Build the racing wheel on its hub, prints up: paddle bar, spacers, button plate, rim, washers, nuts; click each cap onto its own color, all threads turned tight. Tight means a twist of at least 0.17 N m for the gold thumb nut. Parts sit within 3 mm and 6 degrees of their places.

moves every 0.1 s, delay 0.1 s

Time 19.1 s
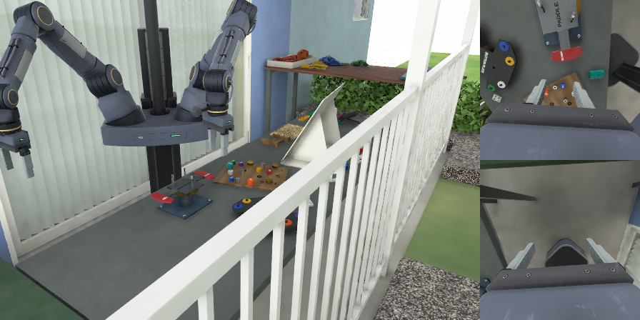C523 R337618505500600500414500552103e339512567 L490613540500600499439501579040e507508600

L539510543501512500500
L537516541500512500500
L537521540500512500500
L537524541500512500500
L536525540500512500500
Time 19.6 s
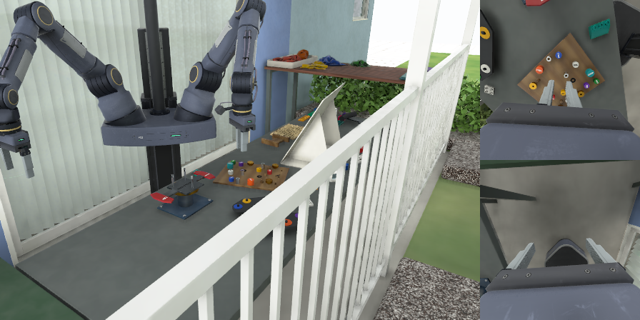C523 R337618505500600500414500552103e339512567 L509621561499600499457500590023e514506614

L536525539500512499500
L532525535500511499500
L527525530500509500500
L518521521500505500500
L510514512500502500500
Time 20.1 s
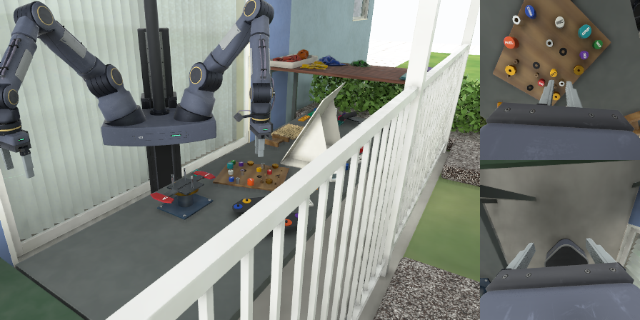C523 R337618505500600500414500552103e339512567 L524634577499600499473500596023e521509619

L503507505
hold
L500501501
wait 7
L500502500
L501506500
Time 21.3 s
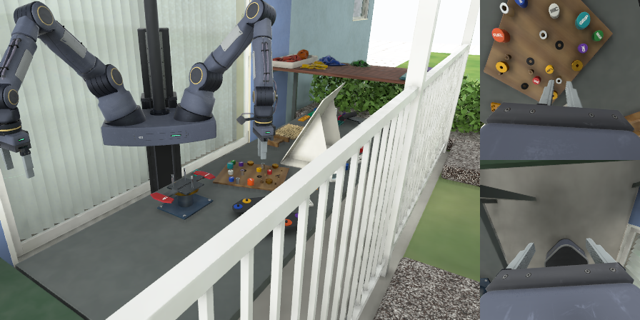C523 R337618505500600500414500552103e339512567 L525635578499600499474500596023e522510619

L502511500501500499500
L502518500
L502522500
L501520500
L501513501e506508496
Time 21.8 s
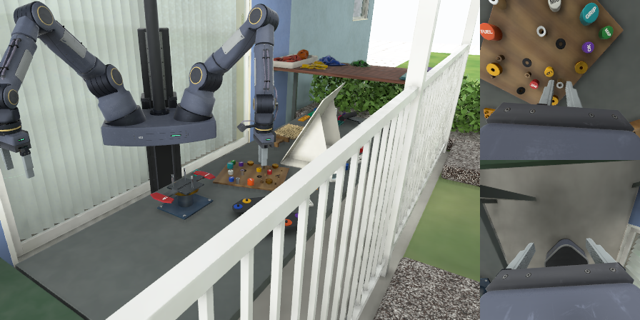C523 R337618505500600500414500552103e339512566 L526643578500600501474499596023e525516613

L500507501
hold
hold
hold
L499502501
L499503501
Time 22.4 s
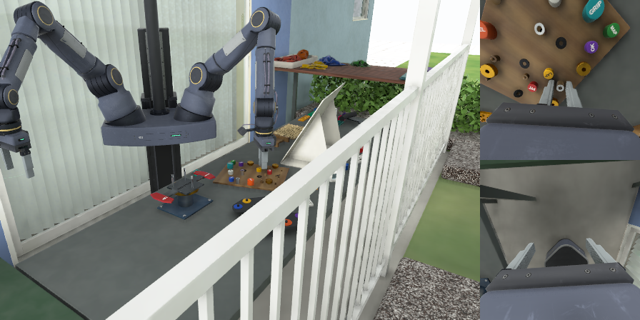C523 R337618505500600500414500552103e339512567 L526645578500600500474500596023e526517613

L499505501
L500505500
L500505500
L500501501
hold
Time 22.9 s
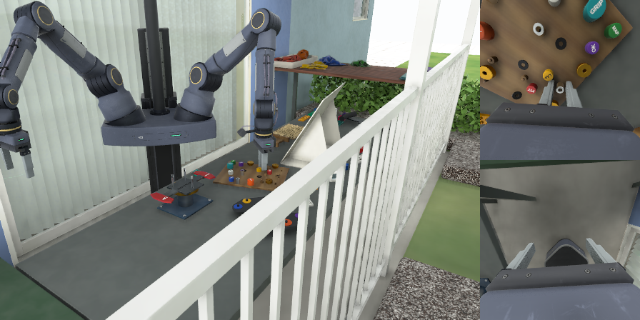C523 R337618505500600500414500552103e339512566 L526646578500600500474500596023e526518612

hold
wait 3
L500501501500500500477
hold
hold
hold
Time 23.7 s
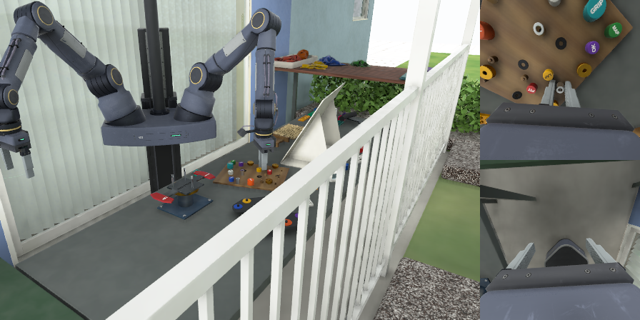C523 R337618505500600500414500552103e339512567 L526646578500600500474500596013e526518612

hold
L500497501
L500490501
L498479499
L495468497
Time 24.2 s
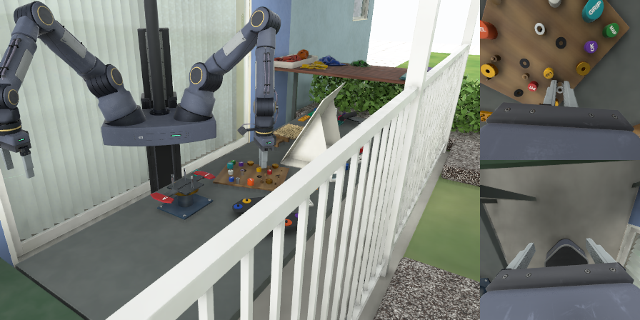C523 R337618505500600500414500552103e339512567 L526642577500600500474500596013e525515614

L487464490
L477468481
L467473473
L461477467
L459480465
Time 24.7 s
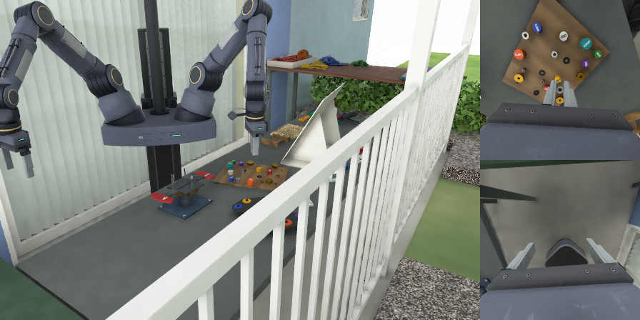C523 R337618505500600500414500552103e339512566 L513626567500600501474500596013e517507616

L457480463
L458480464
L458481464499501500500
L457483464
L456486463
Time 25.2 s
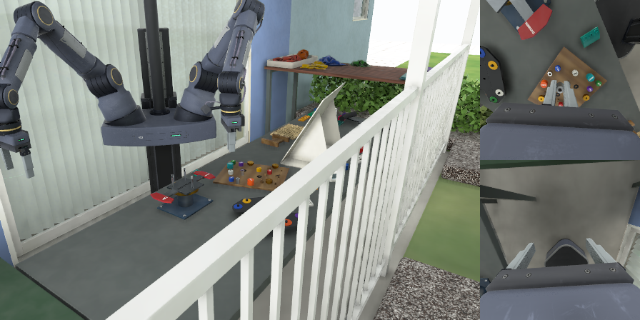C523 R337618505500600500414500552103e339512567 L492616547501600500474500597013e510507605

L456490462
L455495461
L456498463
L456499463
L459501465
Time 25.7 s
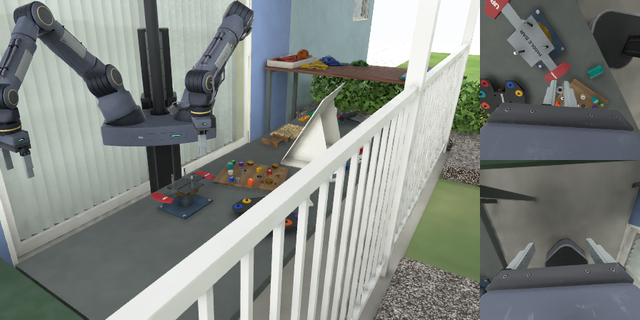C523 R337618505500600500414500552103e339512567 L469612527501600500474500597013e499513587

L463504469
L474506478
L487507489
L496506496
L500504500
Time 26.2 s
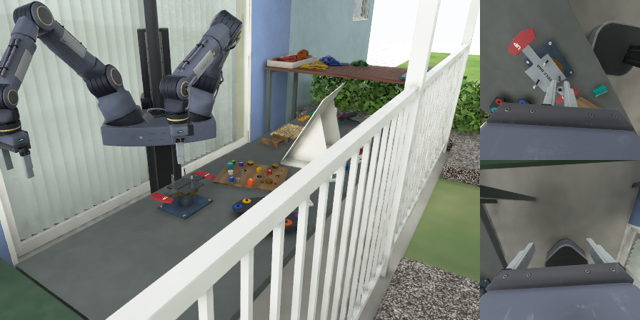C523 R337618505500600500414500552103e339512567 L458615517501600500474500597013e492520577

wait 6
L501500501
hold
hold
L501501502
hold
hold
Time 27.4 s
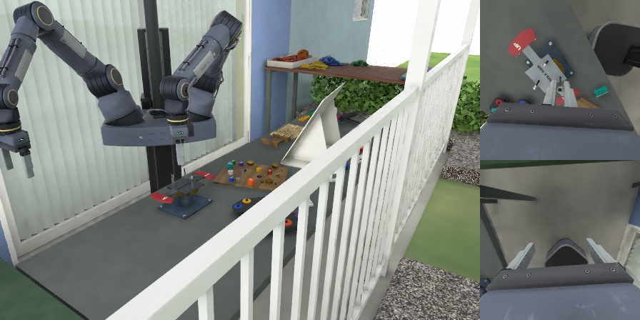C523 R337618505500600500414500552103e339512567 L458615517500600500474500597013e492520578

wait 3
L503503501
L505505502500501501500
L506508503
L506509503
L504510502e504506497
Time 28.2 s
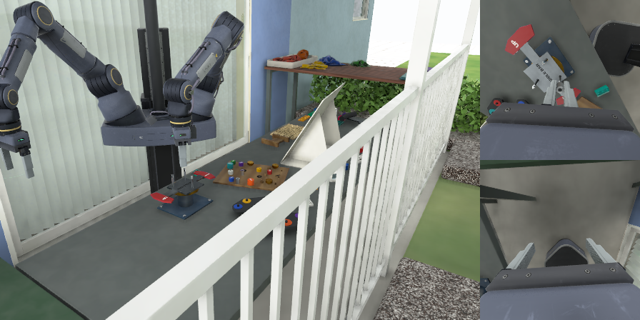C523 R337618505500600500414500552103e339512567 L460617518500600500475500597013e493520577

L502509501
L500507501
L500504501
hold
hold
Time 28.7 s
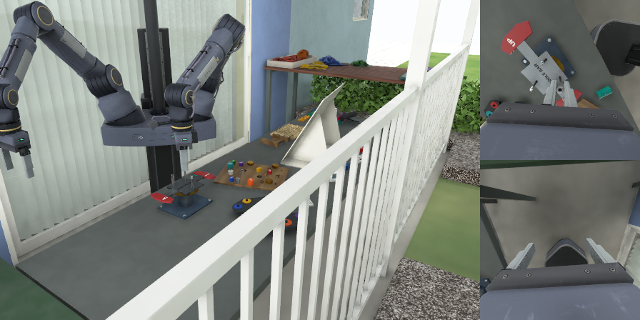C523 R337618505500600500414500552103e339512567 L460620518500600500475500597013e494522576

hold
L500502501
L500504501
L500505501
L501506501
L501506501
L501506501
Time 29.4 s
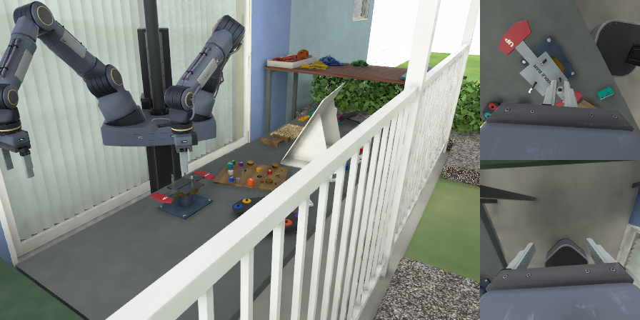C523 R337618505500600500414500552103e339512567 L460622518500600500475500597013e494523576

L500506502
L500506502
L501506501
L501506501
L501507501
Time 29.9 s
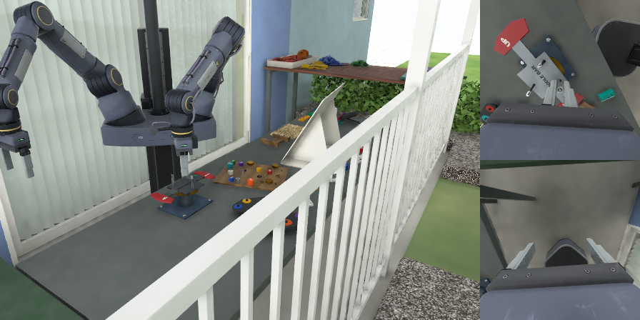C523 R337618505500600500414500552103e339512567 L460625518500600500475500597013e494524575

L500507501
L500506501
L500506501
L501506501
L501506501
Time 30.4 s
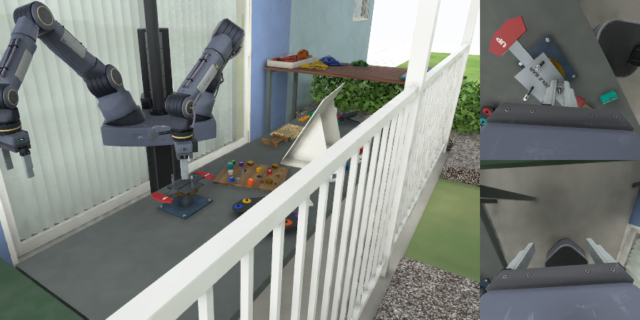C523 R337618505500600500414500552103e339512567 L460628518500600500475500597013e494526574

L501506501
L500506501
L500506501
L500506501
L500501501
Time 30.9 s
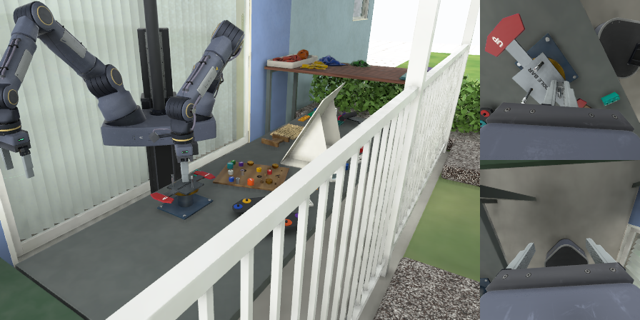C523 R337618505500600500414500552103e339512567 L460630518500600500475500597013e493527573

hold
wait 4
L500501501500500500510
hold
hold
hold
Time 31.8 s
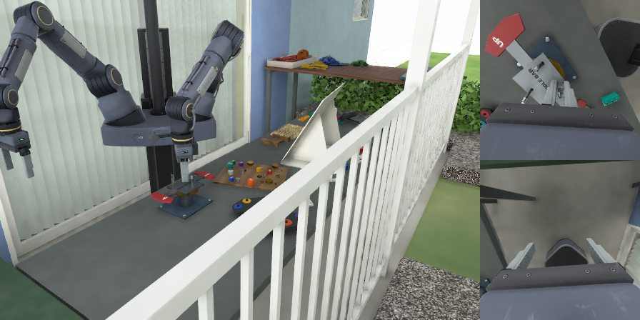C523 R337618505500600500414500552103e339512567 L460630518500600500475500597018e493527573

hold
hold
L501500501
L501496501
L501491501
L501479501
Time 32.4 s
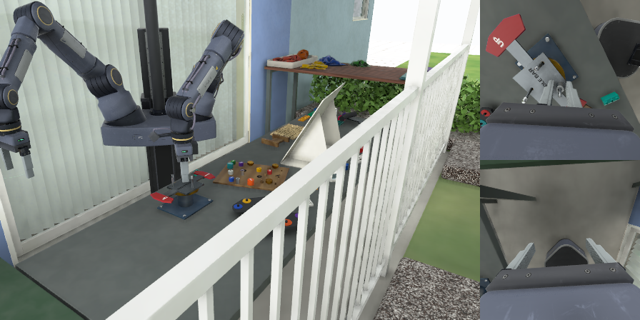C523 R337618505500600500414500552103e339512567 L460629518500600500475500597023e493526574

L501468502500499500500
L507465507500497500500
L515470514500495500500
L526482524500492500500
L534492533500489500500
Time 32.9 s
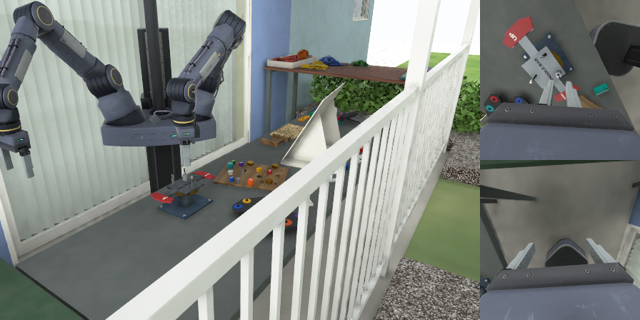C523 R337618505500600500414500552103e339512567 L464614521500600500470500596023e497516583

L539499538500487500500
L542501540500486500500
L540503539501487500500
L540506539501487500500
L538514536500487500500
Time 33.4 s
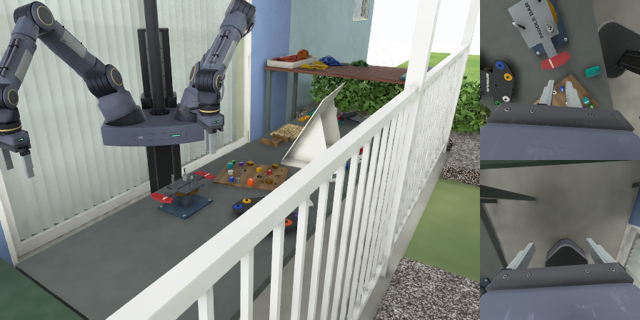C523 R337618505500600500414500552103e339512567 L484613541500600500450500586023e506507601

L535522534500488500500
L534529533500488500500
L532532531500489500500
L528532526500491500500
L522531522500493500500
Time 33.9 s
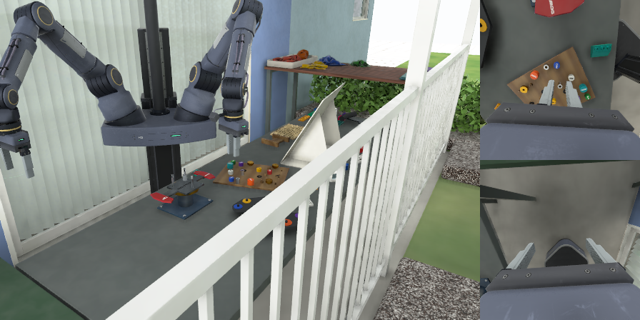C523 R337618505500600500414500552103e339512567 L501626557500600500433500574023e512508606

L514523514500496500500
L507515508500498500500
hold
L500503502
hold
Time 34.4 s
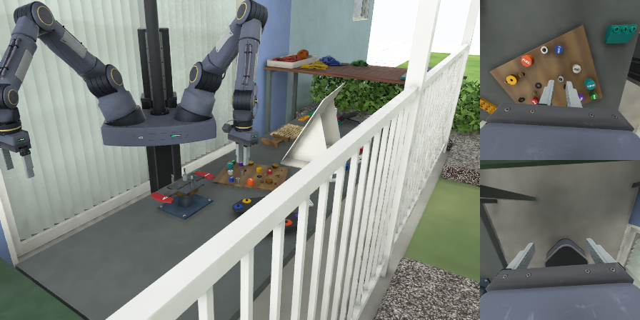C523 R337618505500600500414500552103e339512567 L506634562499600500429500570023e514511604

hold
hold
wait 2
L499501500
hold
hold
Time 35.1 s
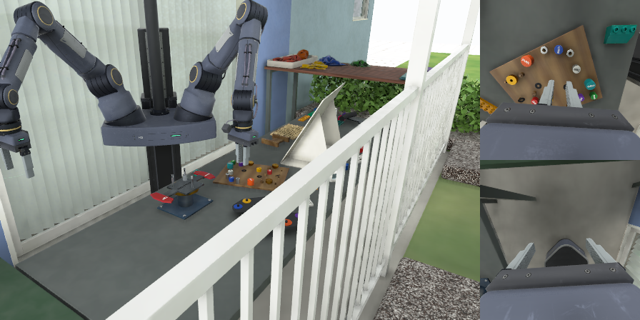C523 R337618505500600500414500552103e339512567 L506635562499600500429500570023e514511604

hold
L497499499
L492497496500500499500
L482495490
L474495486
L472499484
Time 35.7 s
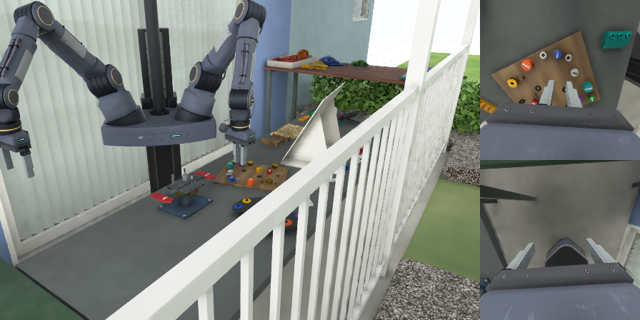C523 R337618505500600500414500552103e339512567 L501633559500600500429500570023e510510601

L476504487
L484507492
L493507497
L498505500
hold
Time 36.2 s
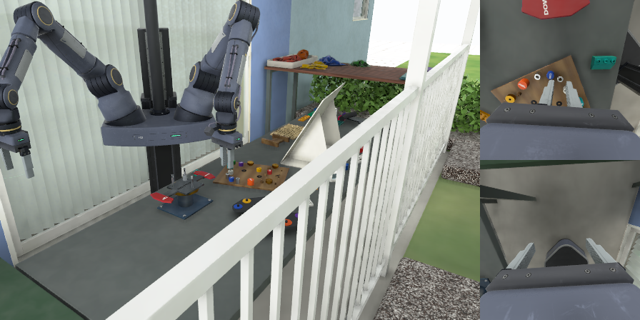C523 R337618505500600500414500552103e339512567 L492635554500600500429500570023e507512595

hold
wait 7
L501505501
L501511502
L501516502e505510492
L501518502e504510491
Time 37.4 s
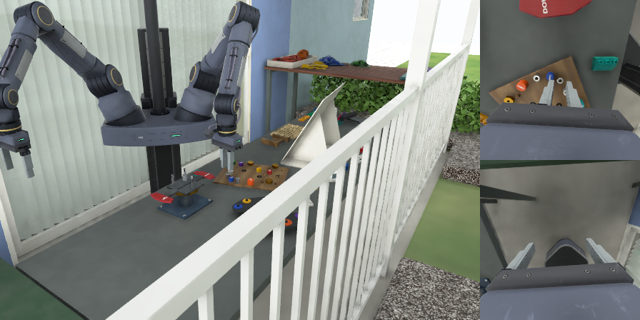C523 R337618505500600500414500552103e339512567 L493637554500600500429500570023e508514593

L501514501
L500509501
hold
L500502501
hold
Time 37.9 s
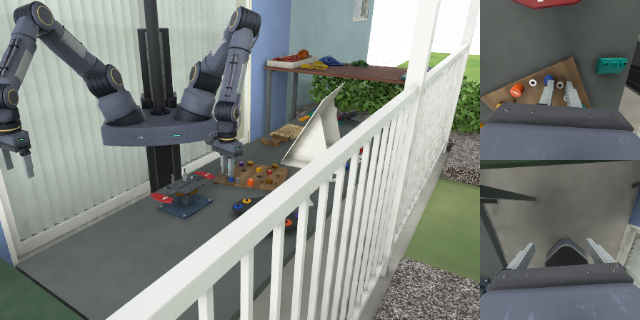C523 R337618505500600500414500552103e339512567 L493642554500600500429500570023e508516590

hold
L500500501500500500477
hold
hold
hold
hold
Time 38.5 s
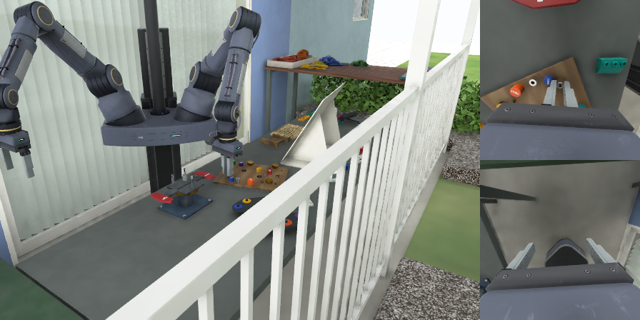C523 R337618505500600500414500552103e339512567 L493642554500600500429500570013e508516590

hold
L500498501
L500492501
L500481500
L499469499
L496459494
L492454486
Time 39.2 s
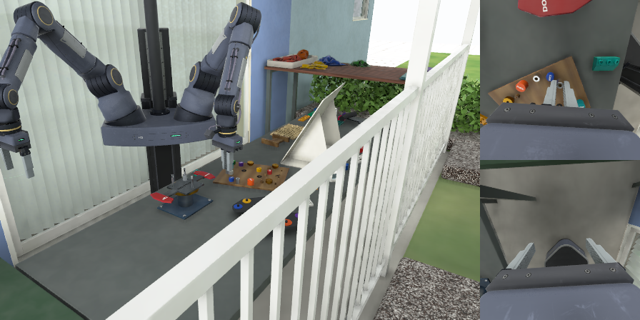C523 R337618505500600500414500552103e339512567 L493632554500600500429500570013e508510598

L488455478
L484458470
L480466464
L477476457
L475487454
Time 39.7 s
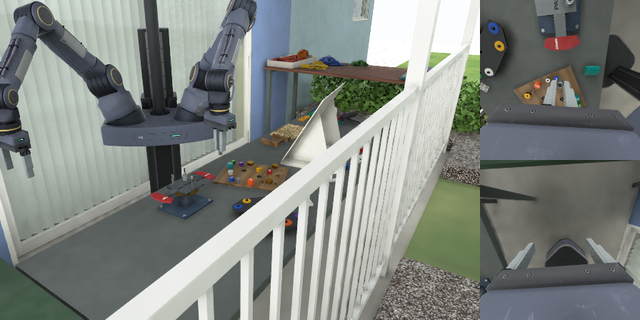C523 R337618505500600500414500552103e339512567 L485611539500600500429500570013e503507598

L474494451
L474498451
L473499449
L475501452
L479504460
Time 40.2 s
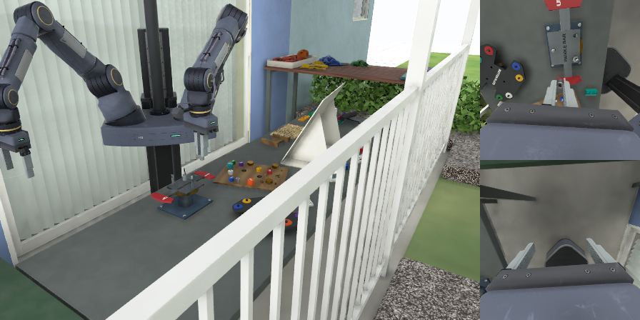C523 R337618505500600500414500552103e339512567 L472608514500600501429500570013e493518579

L485506471
L492507484
L497506494
hold
hold
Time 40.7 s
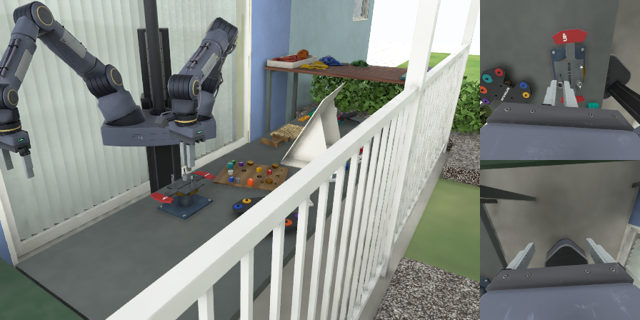C523 R337618505500600500414500552103e339512567 L466611503500600500429500570013e488525572

hold
hold
hold
hold
hold
L502501502
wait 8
L502502503
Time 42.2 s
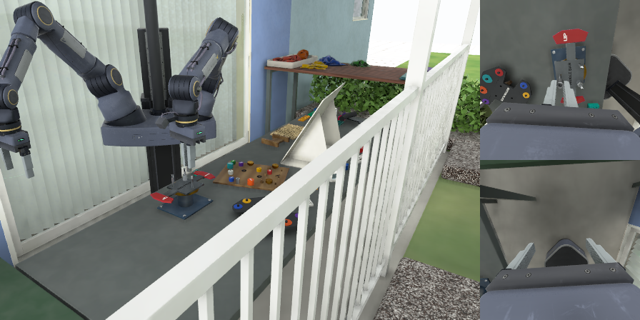C523 R337618505500600500414500552103e339512567 L467611503500600500429500570013e489525573

L503505504
L504508505
L504510505
L503509503
L501508502
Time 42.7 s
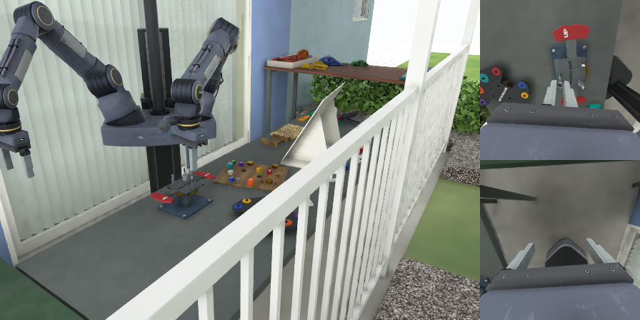C523 R337618505500600500414500552103e339512567 L468615504500600500429500570013e490525573

L500506502
L500504501
L501502501
hold
hold
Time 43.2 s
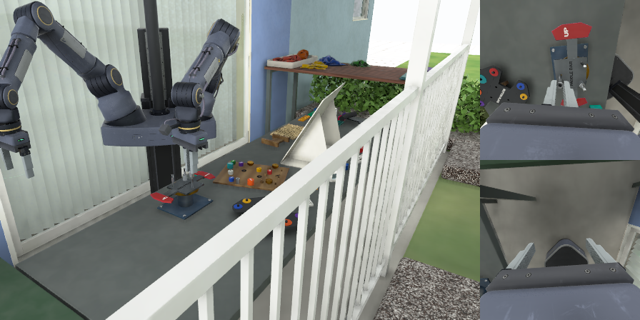C523 R337618505500600500414500552103e339512567 L468616504500600500429500570013e490526572

hold
L500502501
L500504501
L500505501
L500506501
L501506501
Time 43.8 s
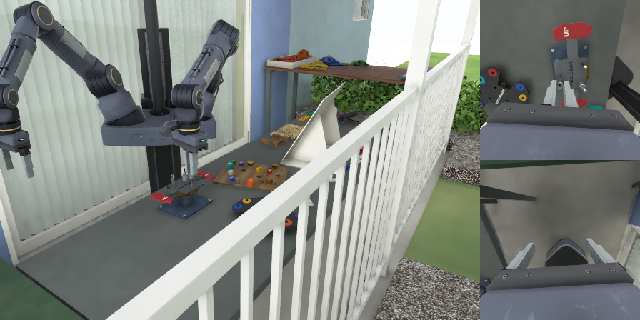C523 R337618505500600500414500552103e339512567 L468618504500600500429500570013e490526572

L501506501500500501500
L501507501
L501501501500500500500
hold
hold
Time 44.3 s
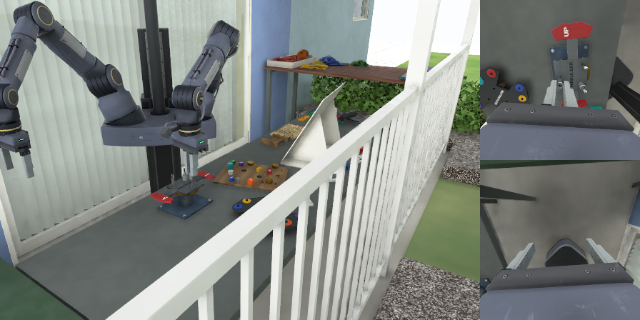C523 R337618505500600500414500552103e339512567 L468618504500600500429500570013e490527572

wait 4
L500501502
L500502502
L500505502
L501506501
L501507501
